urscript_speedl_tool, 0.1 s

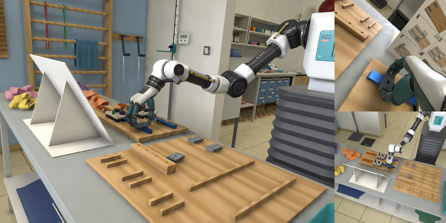R -76 266 873, 1 100 1, -78 1 -62, 45, tips 15 16 125, 24 76 126, 6 76 125, -10 43 56, -22 42 51. Base. Camera 315, 2 24 97, 100 -7 0

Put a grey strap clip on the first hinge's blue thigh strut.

speedl(in_tool([0.000, 0.001, 0.003, 0.00, 0.00, 0.00]), a=5)
rq_move(175)
set_thumb([0.000, 0.000, 0.000])
set_index([0.000, 0.000, 0.000])
set_middle([0.000, 0.000, 0.000])
set_ring([0.000, 0.000, 0.000])
set_little([0.000, 0.000, 0.000])
set_base([0.000, 0.000, 0.00])
